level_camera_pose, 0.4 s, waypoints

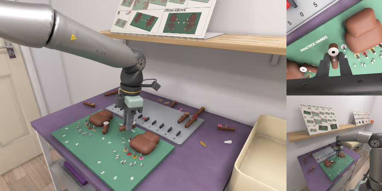R -62 349 513, -13 99 -4, 41 2 -91, 19. Base. Camera 414, -1 42 91, 100 2 0
R484587378487599496541502409019 B500500500

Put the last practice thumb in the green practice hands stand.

R482590372483598497513500401000
